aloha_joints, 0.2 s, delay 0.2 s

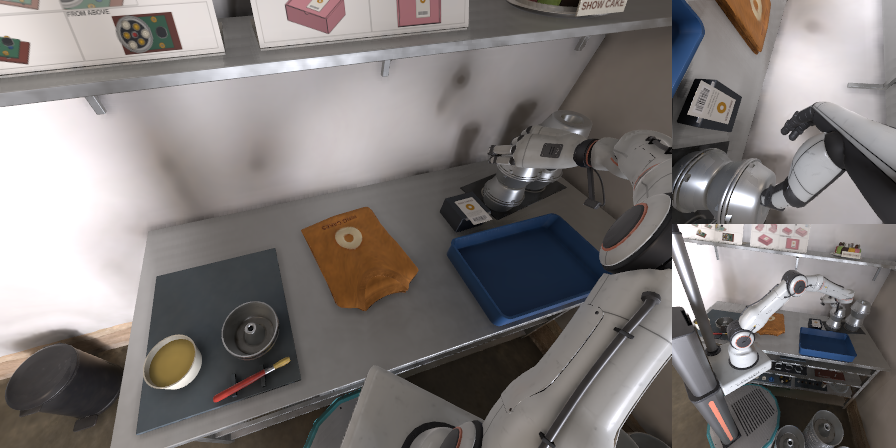R joints 14 43 67 -95 -71 38, 878 -7 1125, 78 10 -62, -14 99 -1, 110, tips 22 1 177, 34 133 178, 9 133 178, -14 57 94, -30 56 85. Torso joints 583. Base. Head 26 50. Camera 12 190 1646, 58 28 -77, 44 -90 0
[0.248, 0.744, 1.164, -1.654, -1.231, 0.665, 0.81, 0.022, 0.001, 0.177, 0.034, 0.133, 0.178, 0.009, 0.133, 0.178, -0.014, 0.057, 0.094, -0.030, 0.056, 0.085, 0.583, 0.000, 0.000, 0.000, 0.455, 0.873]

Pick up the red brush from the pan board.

[0.173, 0.576, 1.348, -1.854, -1.406, 0.814, 0.55, 0.022, 0.019, 0.177, 0.034, 0.112, 0.178, 0.009, 0.113, 0.178, -0.014, 0.057, 0.094, -0.030, 0.055, 0.085, 0.583, 0.000, 0.000, 0.000, 0.455, 0.873]
